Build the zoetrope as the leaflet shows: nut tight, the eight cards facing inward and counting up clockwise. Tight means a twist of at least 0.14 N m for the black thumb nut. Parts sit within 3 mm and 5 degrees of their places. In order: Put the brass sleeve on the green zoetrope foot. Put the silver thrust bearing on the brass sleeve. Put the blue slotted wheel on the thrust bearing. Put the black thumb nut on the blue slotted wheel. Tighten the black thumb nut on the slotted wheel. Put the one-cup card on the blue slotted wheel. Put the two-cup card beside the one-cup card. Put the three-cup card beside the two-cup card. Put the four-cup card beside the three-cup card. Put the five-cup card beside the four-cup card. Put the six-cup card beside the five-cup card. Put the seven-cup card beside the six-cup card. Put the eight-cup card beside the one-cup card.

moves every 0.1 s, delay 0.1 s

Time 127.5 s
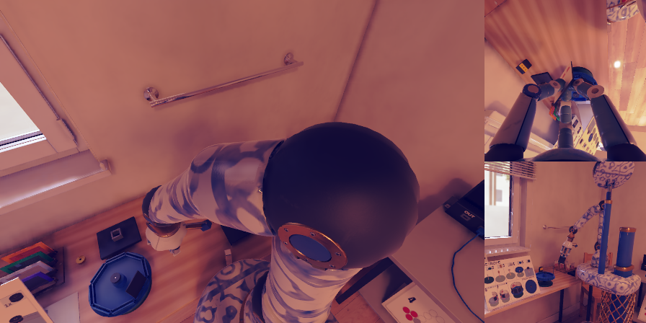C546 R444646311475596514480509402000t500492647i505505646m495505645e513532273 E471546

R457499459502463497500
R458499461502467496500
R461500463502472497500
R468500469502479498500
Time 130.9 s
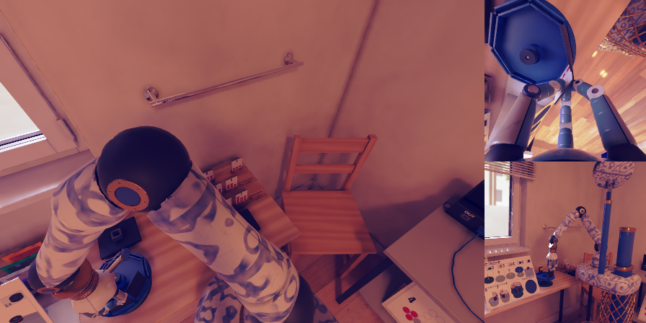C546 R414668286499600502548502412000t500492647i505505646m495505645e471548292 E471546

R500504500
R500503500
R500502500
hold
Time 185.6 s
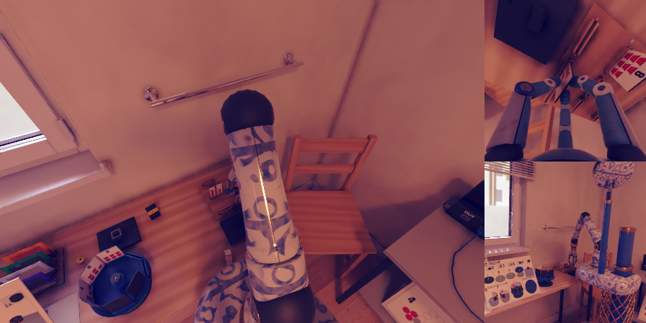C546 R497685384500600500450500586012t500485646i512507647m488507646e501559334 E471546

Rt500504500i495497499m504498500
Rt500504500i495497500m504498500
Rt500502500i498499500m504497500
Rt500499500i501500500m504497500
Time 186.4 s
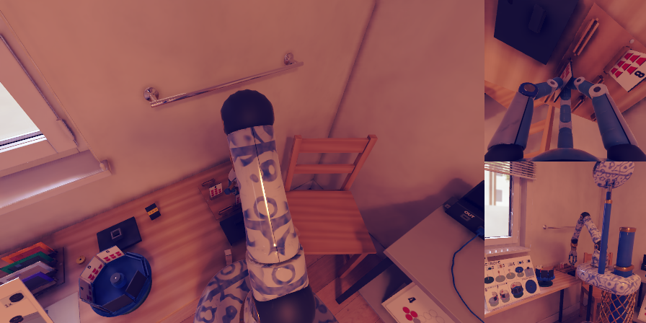C546 R497685384500600500450500586001t500489646i507504646m495504646e501559334 E471546

Rt500521487i474485479m524486479
Ri475485480
Ri476486480m523486480
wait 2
R500491500
R500480499501500500500
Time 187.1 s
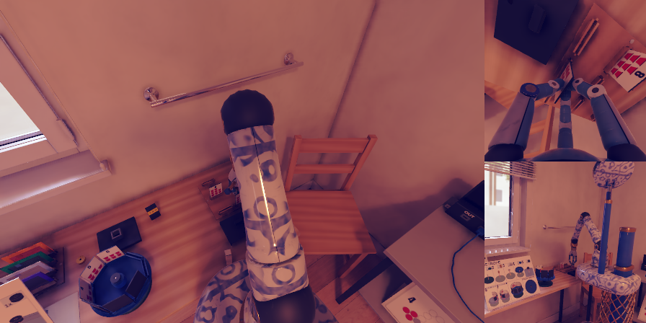C546 R497683384500600500450500586000t500490646i505503645m495503646e501558333 E471546

R501469495507500501500
R502459490513500502500
R501449484519503504500
R497445480521507505500
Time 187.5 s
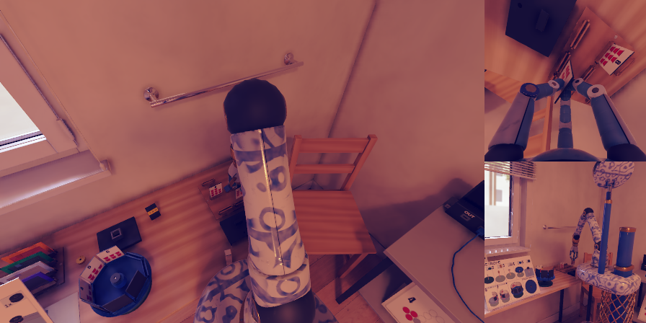C546 R498666381496598519452482586000t500490646i505503645m495503646e505544315 E471546

R485448476513509506500
R471456474503511507500
R459473470498512508500
R452487465496512508500
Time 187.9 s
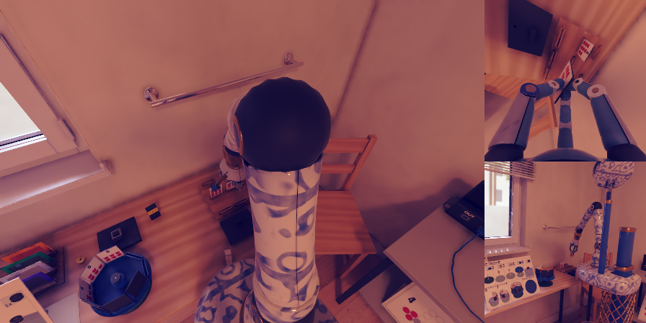C546 R486648370490595531468468589000t500490646i505503645m495503646e509534292 E471546

R449495463494513509500
R449499463494514510500
R448500463493515510500
R448500463492515509500
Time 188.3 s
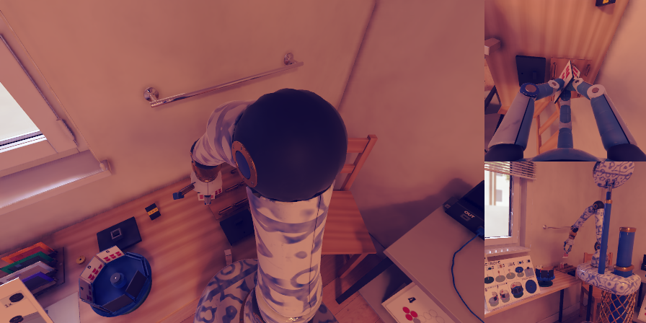C546 R464646353483595526492472596000t500490646i505503645m495503646e508533286 E471546

R448500463492515509500
R447500463492515508500
R446500464490514507500
R446500466488512505500
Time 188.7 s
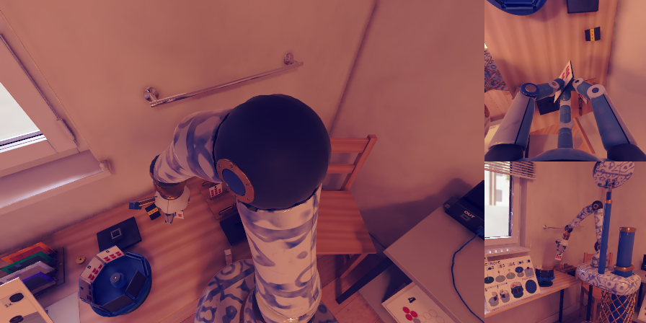C546 R441646338477595519516484597000t500490646i505503645m495503646e503534285 E471546

R448499469488509503500
R452499472490507501500
R460499476493504499500
R468500481496502499500
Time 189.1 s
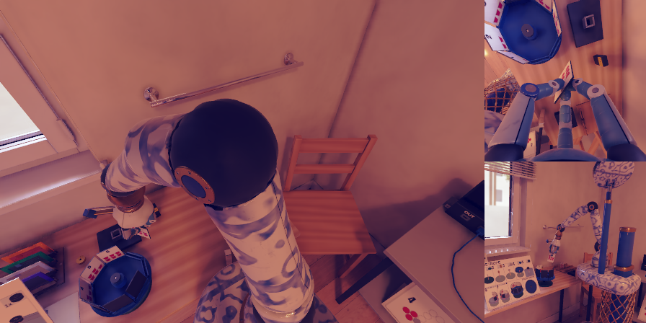C546 R421646325478597509527498596000t500490646i505503645m495503646e492537287 E471546

R478500486498501500500
R486500491
R494500495
hold
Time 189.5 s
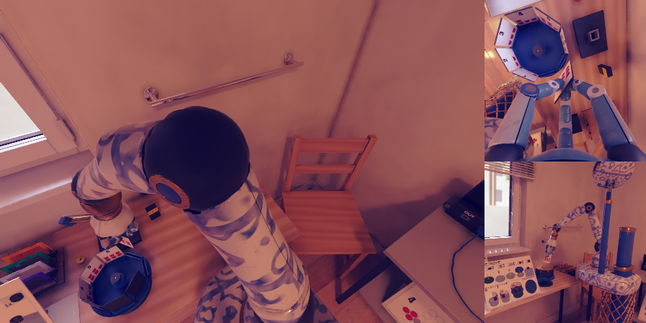C546 R414646320478597507528499596000t500490646i505503645m495503646e488538287 E471546

hold
hold
R494503503498500495500
R489508505496500489500
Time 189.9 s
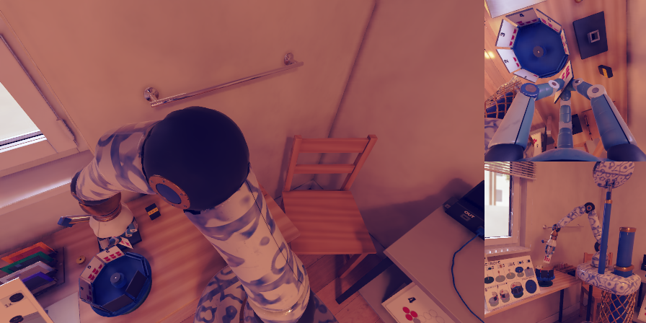C546 R413646321481598506528500596000t500490646i505503645m495503646e486539288 E471546

R486517506495500486500
R489523505495499486500
R494527503497499491500
R498527501
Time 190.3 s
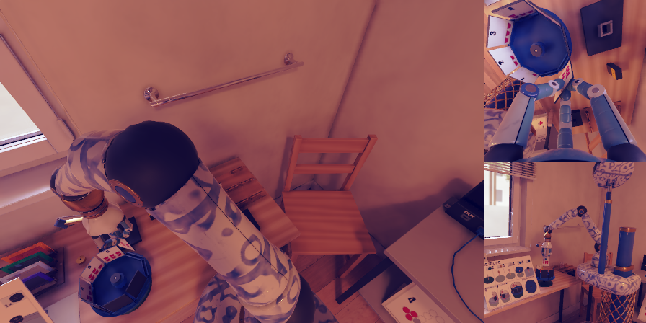C546 R410656323499600499527501596000t500490646i505503645m495503646e472548294 E471546

R500523499
R500518499
R500513500
R500507500
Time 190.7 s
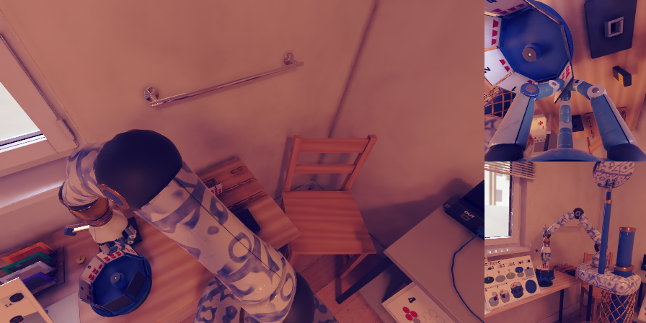C546 R409664323500600499527501596000t500490646i505503645m495503646e468551295 E471546

R500503500
hold
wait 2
R501500500
R501502499
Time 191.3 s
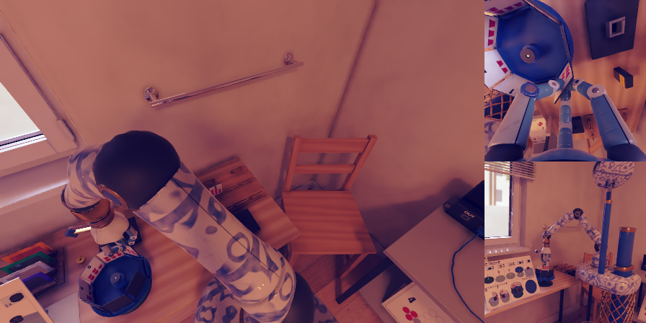C546 R409665323499600500527501596000t500490646i505503645m495503646e467551296 E471546

R501503499
R501504499
R500505500
R500506500
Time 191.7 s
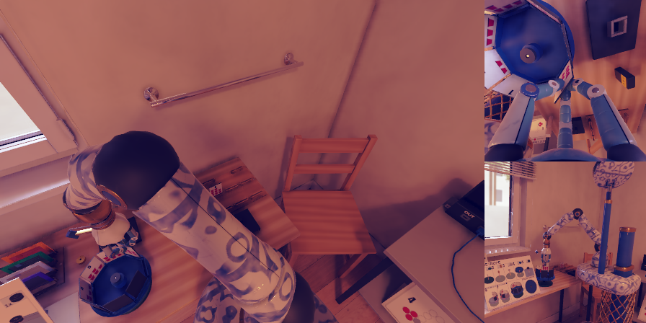C546 R410667322499600500527501596000t500490646i505503645m495503646e467552296 E471546

R500505500
R500505500
R500505500
R500504500
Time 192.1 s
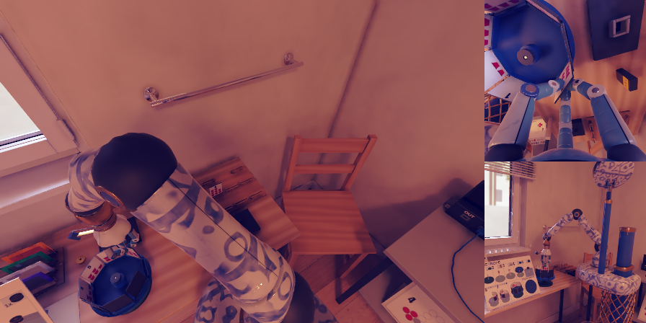C546 R409669322499600500527501596000t500490646i505503645m495503646e465553296 E471546

R501503500
R500502500
R500502500
hold
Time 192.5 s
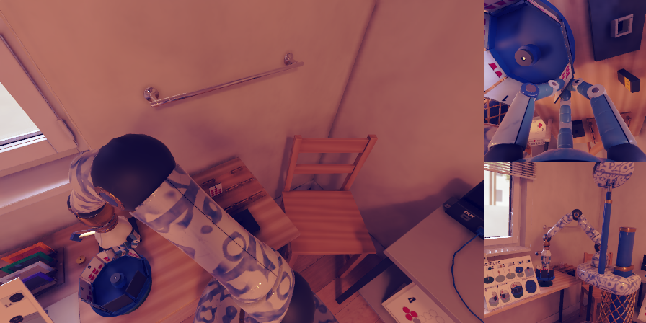C546 R409670322499600500527501596000t500490646i505503645m495503646e465554296 E471546

hold
hold
Rt500511495i487492492m513493492
Rt500501500i499500500m501500500
Rt500499500i501500500m499500500
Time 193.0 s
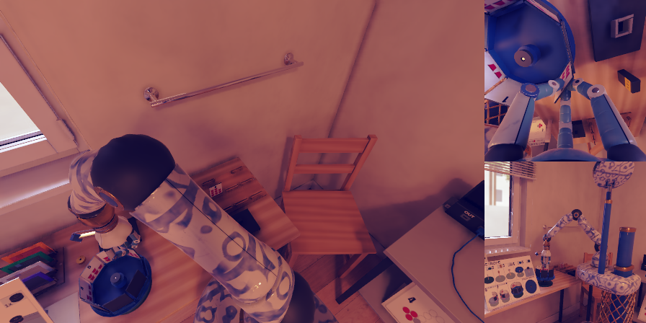C546 R410671322499600500527501596000t500489647i506504646m494504646e465553297 E471546

Rt500499499i501500499m499500499
Rt500498499i501500499m499500499
R500499500500501500500t500498499i502501499m498501499
R500491500t500493500i507504500m493504500
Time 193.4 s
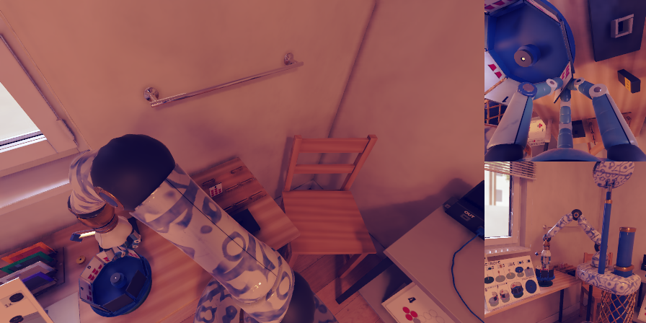C546 R410670322499600500528501596005t500486646i508505646m492505646e465553296 E471546

R501482501500499501500i507504501m493504501
R508475507502498504500t500496501i506503501m494503501
R518473516505496509500t500500501
R531484529511494515500m498501500
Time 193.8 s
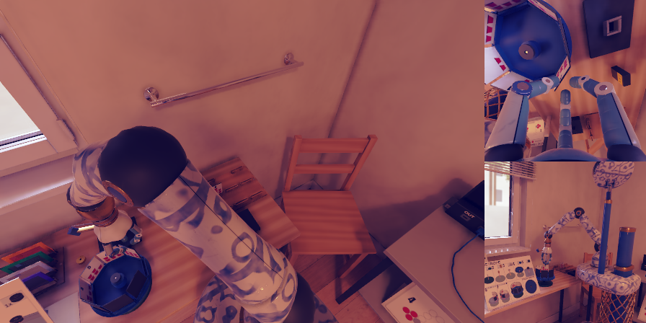C546 R413661326492600503525499597019t500481647i515509646m486509646e474547295 E471546

R542497539516492517500t500501500
R545503545515488510500
R543504547511486501500
R542505549509484495500
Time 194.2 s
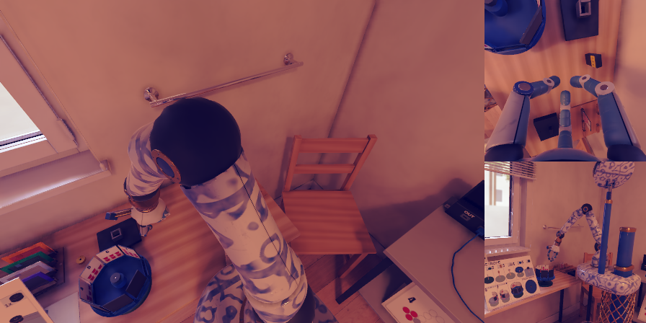C546 R431661345475595520509482598019t500482647i515509646m485509646e488540298 E471546

R542504549509483492500
R541504549509482491500
R541505549508482491500
R541505548507483491500
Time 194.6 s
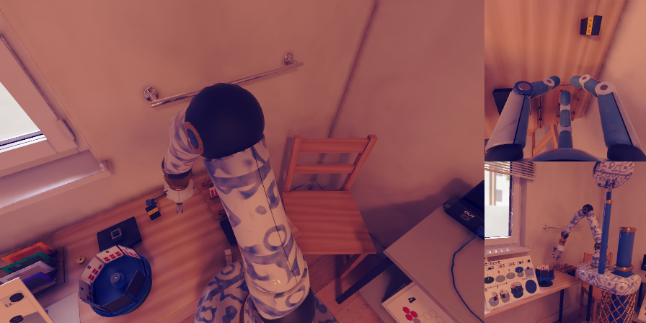C546 R449663367481595526480470594020t500482647i515509646m485509646e495542308 E471546

R541505547505484491500
R536506546497486490500
R531510543488489488500
R523517536483492488500
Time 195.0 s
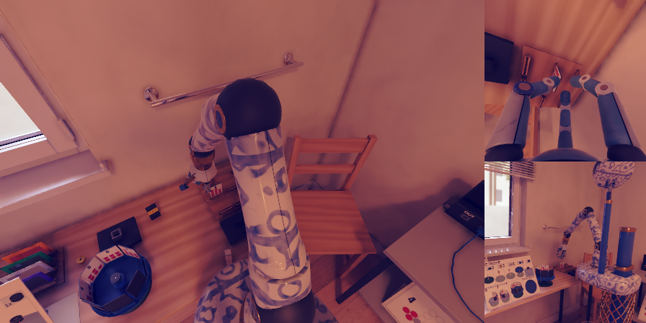C546 R466666386490598518457480588020t500482647i515509646m485509646e502549323 E471546

R516523527483494489500
R508528515489496493500
R503529505496497497500
R500525500
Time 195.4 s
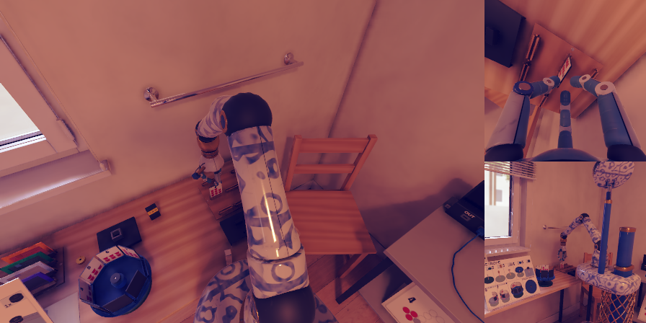C546 R471678393500600499449501586020t500482647i515509646m485509646e500563338 E471546

R500520499
R500515499
R500509500
R500504500
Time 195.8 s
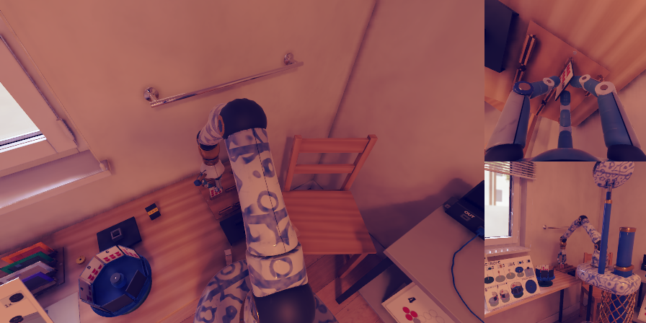C546 R471685393501600500449500586020t500482647i515509646m485509646e498567340 E471546

hold
hold
Rt500503500i498499500m502499500
Rt500505500i496498500m504498500
Rt500505500
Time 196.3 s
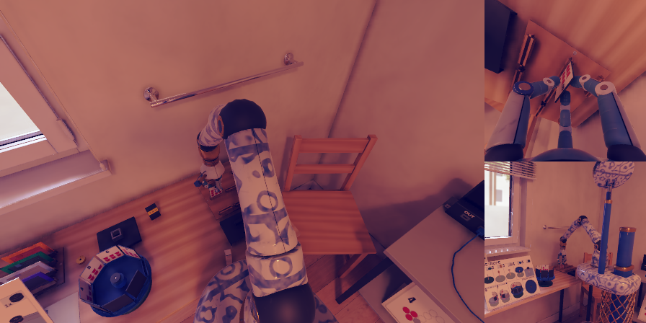C546 R471685393501600500449500586018t500483647i514508646m485509646e498567340 E471546

Rt500505500i496498500m504497500
Rt500505500i496498500m504497500
Rt500505500i496497500m504497500
Rt500500499i496497500m504497500
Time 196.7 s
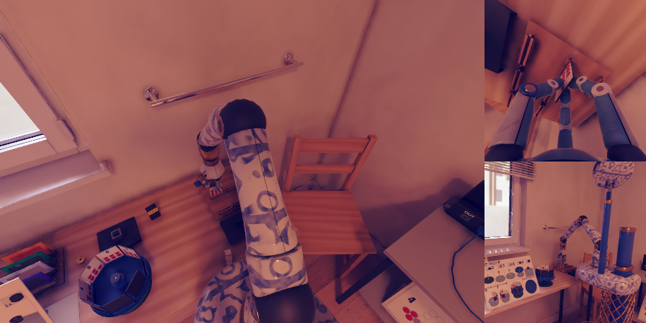C546 R471685393501600500449500586007t500489647i510506647m490506647e498567340 E471546

Ri495497500m499500500
Rt500500499i495496499m499500499
Rt500506497i495496496m506496496
Rt500514493i486491489m517490490
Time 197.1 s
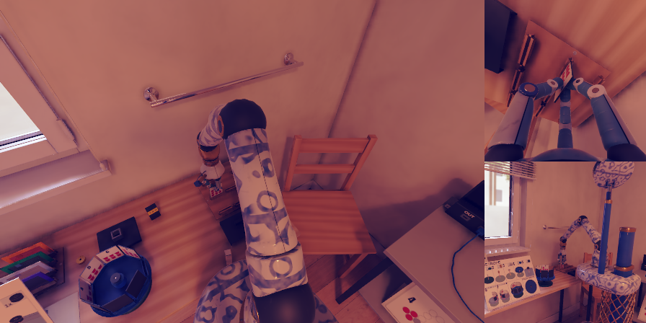C546 R471685393501600500449500586004t500488647i506504647m490506646e498567340 E471546

Rt500521488i478486481m525486482
Rt500522487i476486480m524486481
Rt500521488
hold
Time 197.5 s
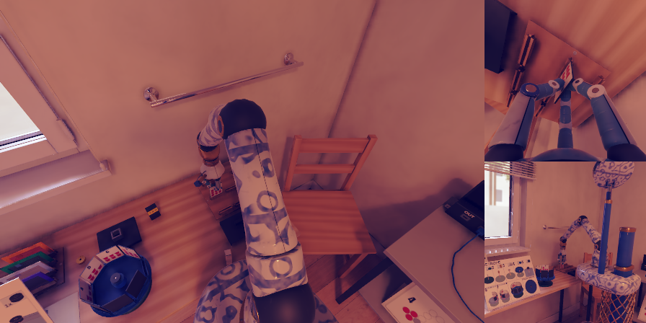C546 R471685393501600500449500586000t500491646i505504646m495504645e498567340 E471546

hold
R500491500
R501480499501500501500
R503468495507500504500
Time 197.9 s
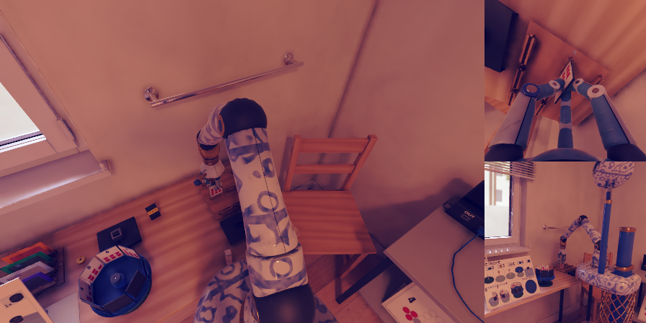C546 R471681393500600501449499586000t500491646i505504646m495504645e499564338 E471546

R505458490513501507500
R506448483518506511500
R504444478519512513500
R494447471510519512500
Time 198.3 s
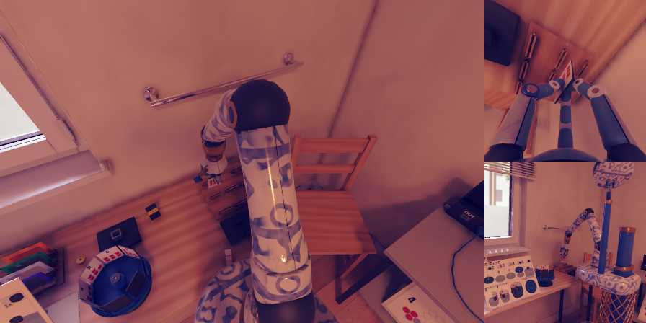C546 R472659387487596526460470587000t500491646i505504646m495504645e507544317 E471546

R482456464500525510500
R473473456494529510500
R468488449491531511500
R467497446489533512500
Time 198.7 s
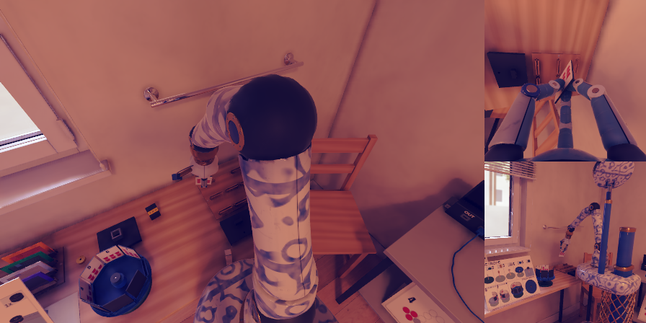C546 R462646368483594529503471596000t500491646i505504646m495504645e506536297 E471546

R467500445488534513500
R467500444488535513500
R466500444487535512500
R465500445484533510500
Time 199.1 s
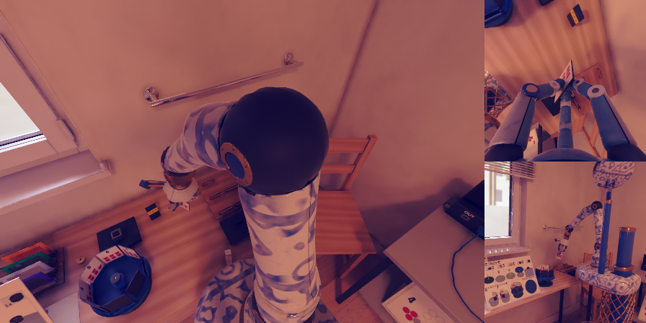C546 R447646344478595523555492583000t500491646i505504646m495504645e505533286 E471546

R465499447483529508500
R466499450484524505500
R467499454486518502500
R472500462490512501500
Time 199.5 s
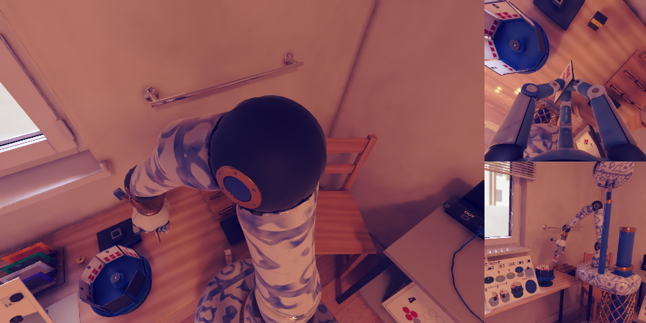C546 R433646322476597511581514556000t500491646i505504646m495504645e503534284 E471546

R478500469494507500500
R485500478
R490499486498501500500
R496499493
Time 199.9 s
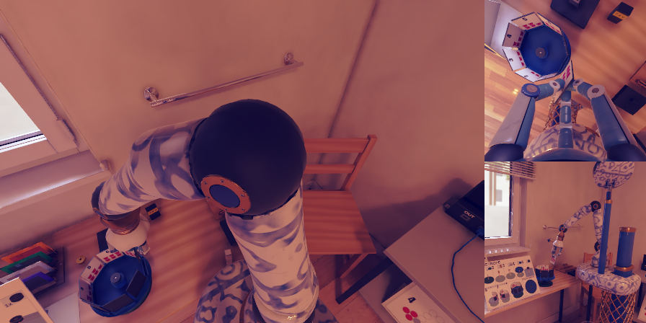C546 R426645312477597507585517550000t500491646i505504646m495504645e500534284 E471546

R499500498
hold
hold
R496503502498500494500
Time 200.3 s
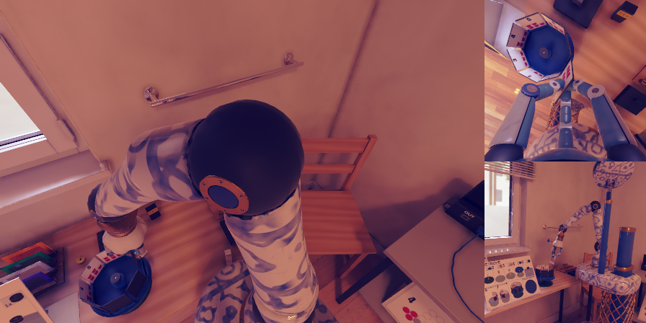C546 R425646311477597507585517550000t500491646i505504646m495504645e499534284 E471546

R492508504496500488500
R489517505495500485500
R490523505495500485500e462519526
R494527503496499491500
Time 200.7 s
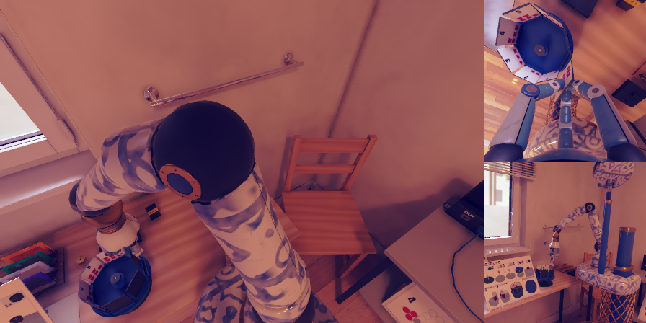C546 R422652313497600500587503549000t500491646i505504646m495504645e485540293 E471546

R498528501
R501523499
R500518500
R500513500
